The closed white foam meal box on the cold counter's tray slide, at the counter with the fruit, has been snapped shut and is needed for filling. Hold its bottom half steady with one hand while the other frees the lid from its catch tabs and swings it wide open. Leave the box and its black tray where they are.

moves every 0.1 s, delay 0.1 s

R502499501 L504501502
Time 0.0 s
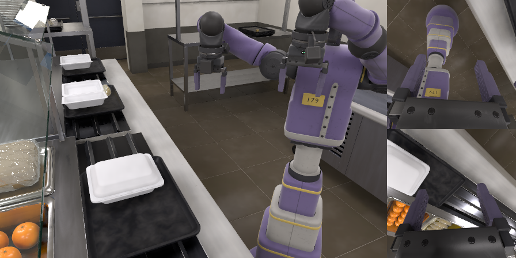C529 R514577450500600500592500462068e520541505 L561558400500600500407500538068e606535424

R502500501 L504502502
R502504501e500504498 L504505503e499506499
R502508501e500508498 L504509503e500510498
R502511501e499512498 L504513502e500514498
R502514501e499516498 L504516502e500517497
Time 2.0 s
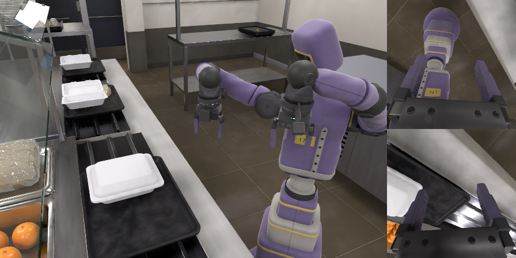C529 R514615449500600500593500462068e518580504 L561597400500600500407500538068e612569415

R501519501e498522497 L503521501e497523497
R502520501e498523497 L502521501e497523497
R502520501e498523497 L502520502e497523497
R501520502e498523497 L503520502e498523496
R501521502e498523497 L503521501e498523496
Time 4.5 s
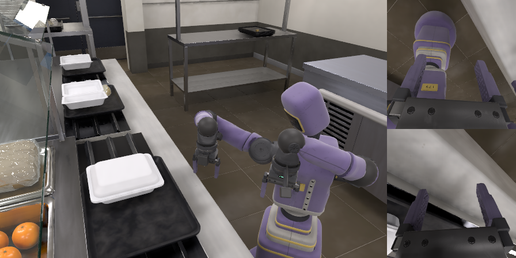C529 R512654452498600500594501465059e517627504 L558638401492600502407492537061e613614403

R472490530499490507500e524483522 L472505509504496518468
R469490532500489507500e525482519 L470506509504497518500
R468490531500489508500e521484513 L469506509504497519500
R468490530500489508500e513493509 L469506508504496519500
R467490529500489508500 L470506508504496518500
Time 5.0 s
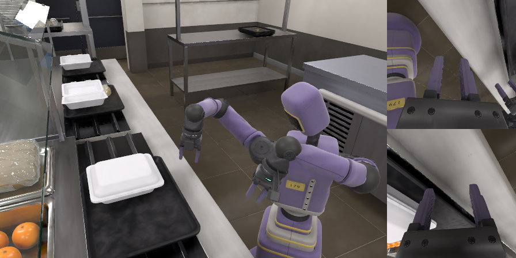C529 R495649468487599497598513484048e530619515 L542641405460591507413460529022e614617401

R465492527500489508500 L470506508504497518500
R463493526500489509500 L470506508504497519500
R462494524499490509500 L470506508504496519500
R461495521500490508500 L471507507504496519500
R459497517500489508500 L471507506504497518500
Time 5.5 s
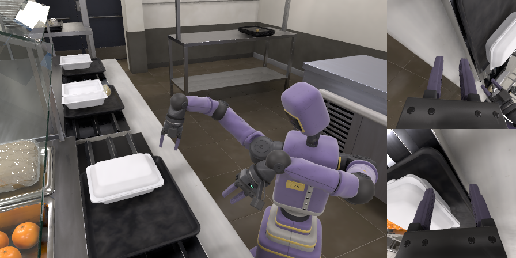C529 R475646483475596491597526503048e530622517 L525645410432573510430432519022e611625398

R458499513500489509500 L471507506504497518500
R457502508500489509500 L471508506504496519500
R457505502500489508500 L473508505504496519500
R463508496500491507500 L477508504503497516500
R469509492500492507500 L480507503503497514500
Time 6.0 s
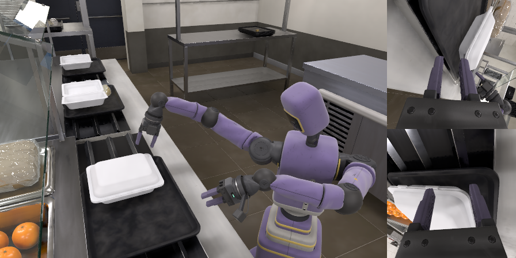C529 R452647487465592484590538523048e520626508 L508649412412546509455411509022e606634398

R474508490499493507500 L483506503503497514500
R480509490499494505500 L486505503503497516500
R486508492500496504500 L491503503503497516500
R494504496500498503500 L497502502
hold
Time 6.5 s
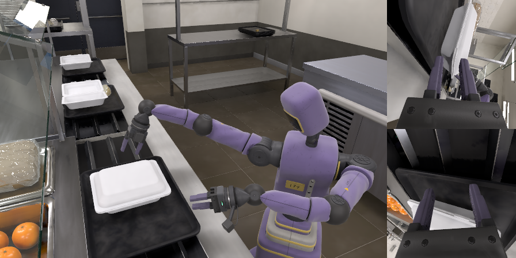C529 R439652482460589480583545533048e513626493 L500652413403521506479402501022e602646401

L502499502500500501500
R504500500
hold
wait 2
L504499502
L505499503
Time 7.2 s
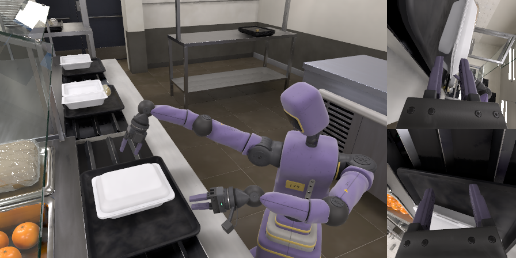C529 R439652482459589480583546533048e513626492 L500652413402520506480402501022e602648401

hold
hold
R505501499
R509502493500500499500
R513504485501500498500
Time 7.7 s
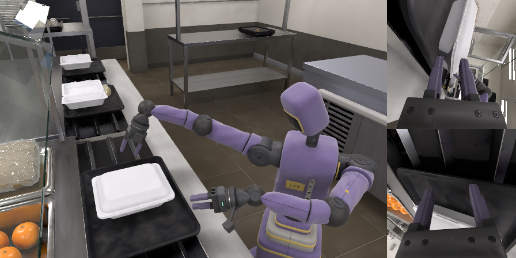C529 R439652482459589480583546533048e513627493 L500652413402520506480402501022e602648400

R518506477501500498500
R521507472501500497500
R522506470501500496500
R521505471501500496500
R517504477501500497500
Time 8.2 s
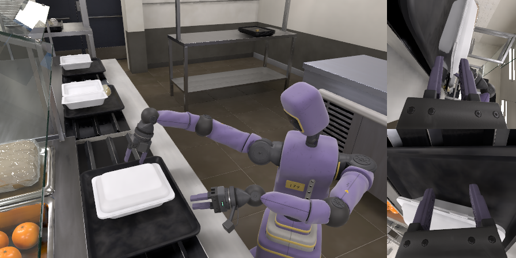C529 R446655469463591482585541533048e514629498 L500652413402520506480402501022e602648400

R512502484
R508500493
R505500499499499499500
hold
R503500502500500500497
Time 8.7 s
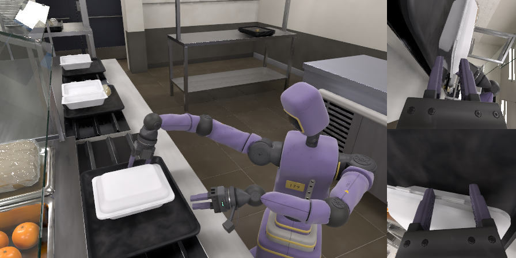C529 R451656460466593483586538534048e513629497 L500652413402520506480402501022e602648401

R503499502500500500496
hold
R503500501500500500497
hold
R503500502500500501497
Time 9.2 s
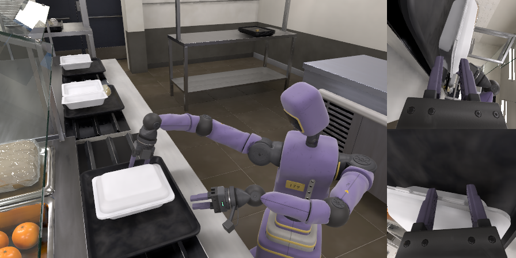C529 R450656460467593482586537534041e513629496 L500652413402520506480402501022e602648401

hold
R504499501500500500497
hold
R503500502500500500497
R503500502
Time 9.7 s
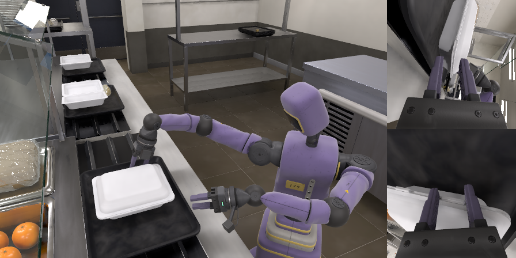C529 R451656460467593483586537534035e513629496 L500652413402520506480402501022e602648401

R503499501500500500497
R503499501
hold
hold
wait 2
R515500498
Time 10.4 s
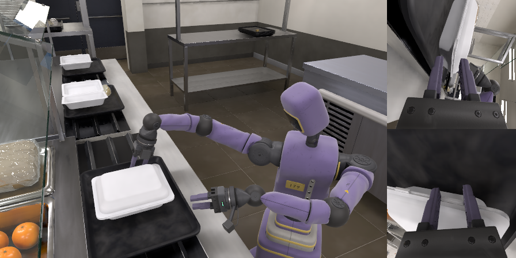C529 R450656460467593483586537534031e513628496 L500652413402520506480402501022e602648401

R526500493e504503513
R530499491
R528499493
R518500496
R508500500
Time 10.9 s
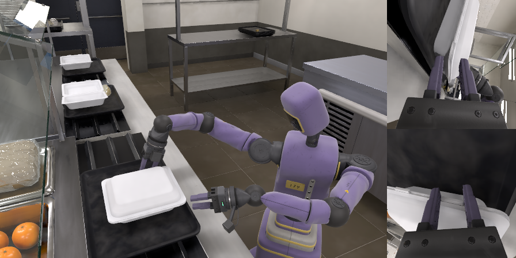C529 R461656456466593483586538534031e516628503 L500652413402520506480402501022e602648401

hold
hold
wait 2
R503499501
R504499502
hold
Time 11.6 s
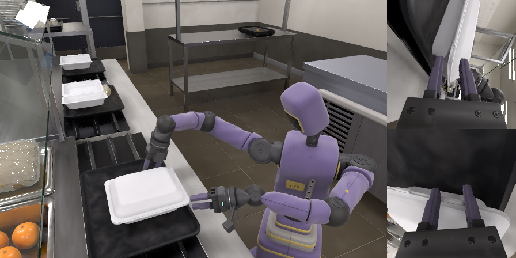C529 R463656456467593483586537534031e517628503 L500652413402520506480402501022e602648401

hold
hold
R502500501500500500511 L499500501
L496501501
L494502501500501500500
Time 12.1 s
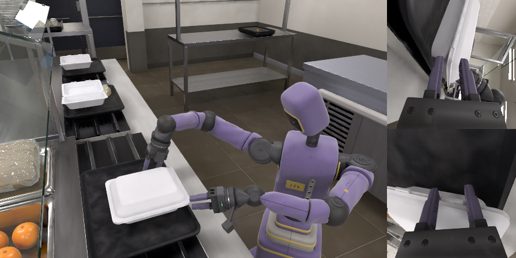C529 R463656456467593483586537534041e517628504 L499652413402520506480402501022e602648401

R502499502 L493502501
R502497506498501501500 L494500501
R502496511497502502497 L497500502499500500497
R506495514496503503500 L500500502
R512496515496503503500
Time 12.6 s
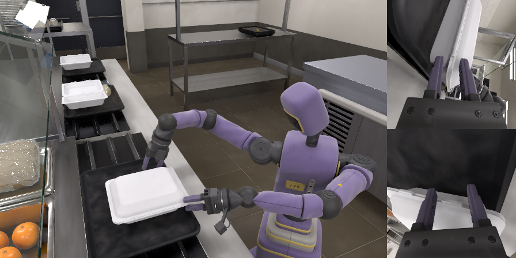C529 R463655459465591481586540531039e518627506 L495653413402521507480402502019e598645405

R517499512496504502497 L504499502500500500497
R519502507495504502500
R515505502496503501497 L503499502500500500497
R509505498498502500500
R505503498499500500497 L502500502500500500497
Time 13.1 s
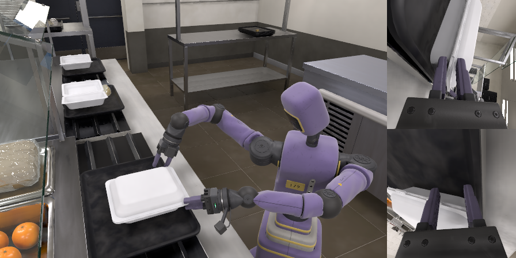C529 R471656463459588476586546522033e527625516 L495653413402521508479402502013e598644405

hold
R501499501500500500497 L503500502500500500497
hold
R501499500500500500497
hold
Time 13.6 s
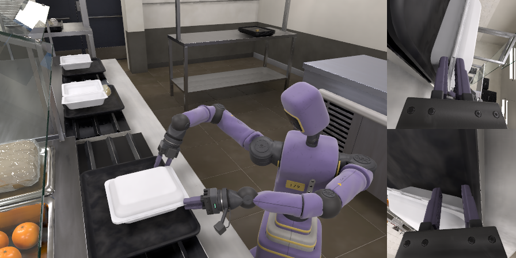C529 R471657462459588475586546522024e527626516 L495653413402520508480402502010e598645405

R502499501500500500497
hold
R502499501500500500497
hold
R501499500500500500497
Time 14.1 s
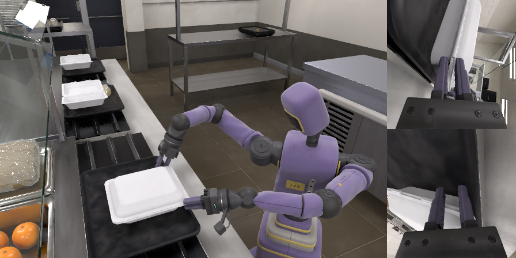C529 R471657462460588476586546522018e527625516 L495653413402520508480402502009e598645405

hold
R501499501499500501497
hold
R502499501500500500497
hold
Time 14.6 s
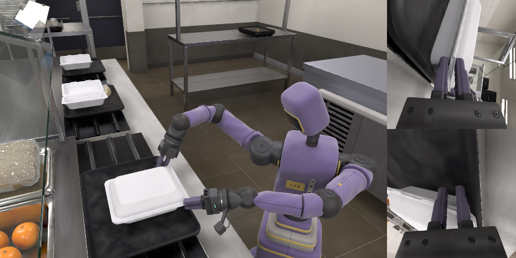C529 R471657462459588475586546522008e527626516 L495653413402520508480402502009e598645405

R501499500500500500497
hold
hold
R501501497
R499502492
R500502490
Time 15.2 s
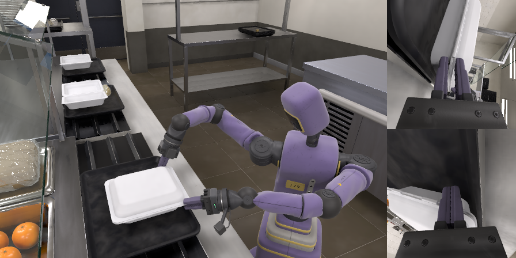C529 R471657462459588475586546522000e527626516 L495653413402520508480402502009e598645405

R503502491501499501513
R504500494
hold
hold
hold
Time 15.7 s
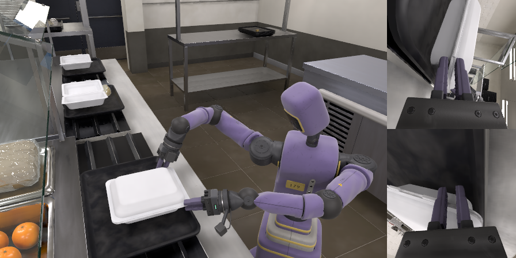C529 R471658458459588476586546523012e525626514 L495653412402520507480402502010e598645405

R502499498498500503500
R501498498496500507500
R501497498495500512500
R501495498494500515500
R501495498493500516500
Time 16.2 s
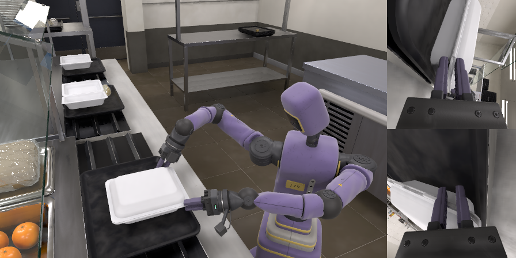C529 R470657458448581472579558520012e527626517 L495653412402520507480402502010e598645405

R501495498493500516500
R502496498495500511500
R502498498497500505500 L502500506
hold
hold
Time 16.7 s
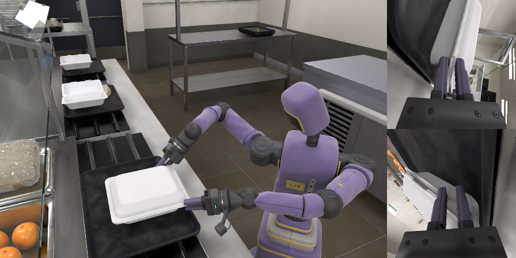C529 R470656458434567466566573515012e533626521 L495653412402520507480402502010e598645405

R503499499 L502500506500501499508
hold
hold
L503500505
hold
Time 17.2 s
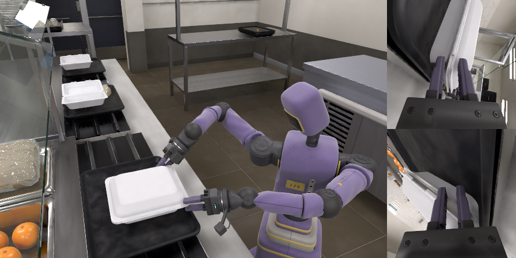C529 R470656458434567466566574515013e533626521 L495653412402520507480402502018e598644405

L503499505
R501499501500500499500 L502497505500500500505
R500499505502500497500
R500499511504499496531 L502497504500501500511
R500498517506499494500 L503496502
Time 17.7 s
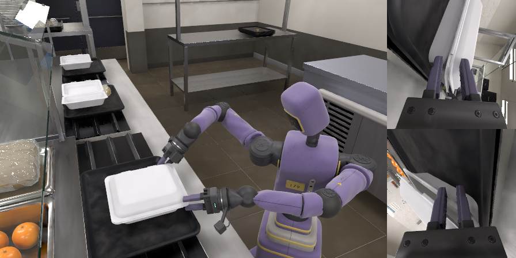C529 R470656459436569467568571517013e533626521 L495652413402521507479402502030e598644405

R502497520508499492500 L503496502500500501507
R507495520508499491500 L503496502
R510493519508499491500 L502496503500500502500
R513491516508499492500 L502496503
R515492513508499492500 L503496502500500501500
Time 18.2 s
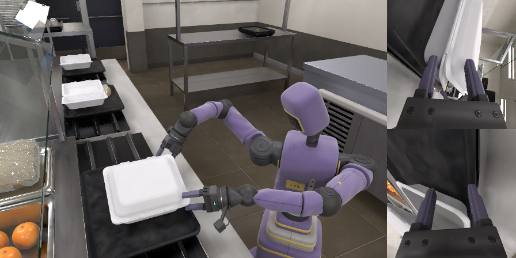C529 R473653469448582476578557527044e535623522 L494650413402519508481402502037e597643405

R513493510506500494500 L503496501500500501500
R510495505504500496500
R508497496 L503499502500500501500
R509497486
R511497478
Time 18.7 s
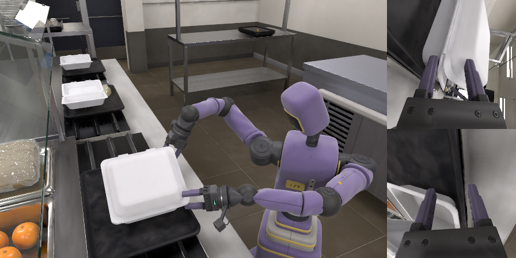C529 R478651470456588483582548532044e536620521 L494649413402517508483402501037e597643405

R513497473
R513499470
R511501471
R506508473
R502513477
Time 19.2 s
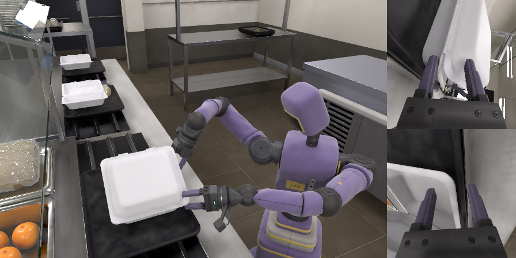C529 R483651455456588483582547532044e530617514 L494649413402517508483402501037e597643405

R499514486
R497511494
R498505499500500500500
R501501500
hold
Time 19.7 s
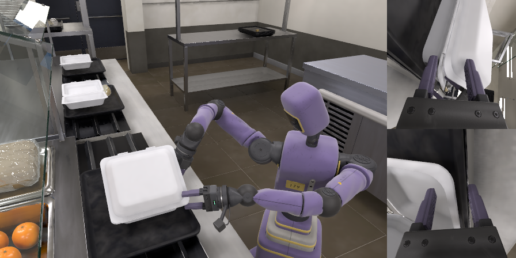C529 R482657449456588483582547532044e525618509 L494649413402517508483402501037e597643405

R501499501500500500466
hold
hold
hold
hold
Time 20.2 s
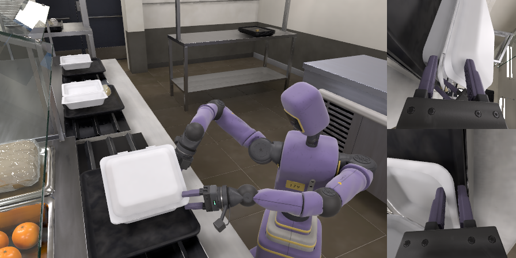C529 R482657449456588483582547532012e525618509 L494649413402517508483402501037e597643405

hold
hold
R502499501500500500497
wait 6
R501499500 L504499503
hold
L503500503
hold
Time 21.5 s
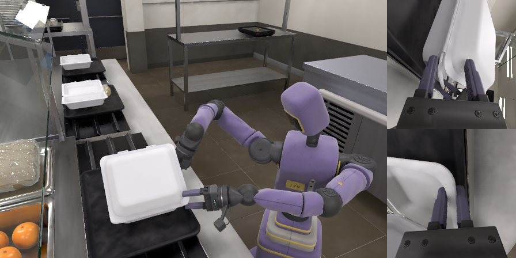C529 R482657449456588483582547532012e525618509 L495649413402517508483402501037e598644405

R501499501
hold
L502501499500499500500
L501503495500497500500
L501503494500496500500
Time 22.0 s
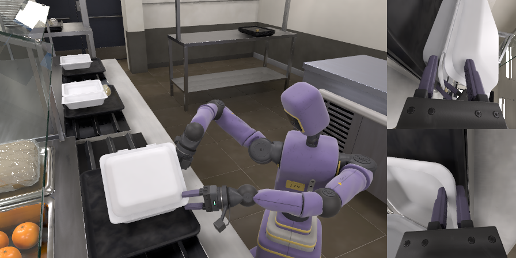C529 R482657449456588484582547532012e525618509 L494650412402517507483402501037e597644405

L503502494500496500500
L504501495500496500500
L505500496500496500500
L505499496500496500500
L505499496500496500500
